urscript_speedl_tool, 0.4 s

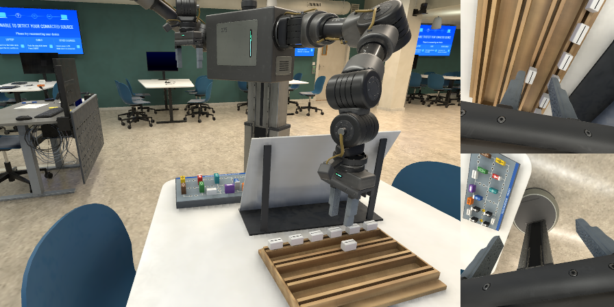R -163 24 1164, 0 100 0, -75 0 66, 110. L 258 346 571, 0 100 1, -40 -1 92, 36. Base. Camera 479, 0 32 95, 100 0 0

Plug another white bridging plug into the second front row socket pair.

speedl(in_tool([0.000, 0.000, 0.000, 0.00, 0.00, 0.00]), a=5) # right
rq_move(0) # right
speedl(in_tool([-0.009, -0.005, 0.084, 0.00, 0.00, 0.24]), a=5) # left
rq_move(171) # left
set_base([0.000, 0.000, 0.000])
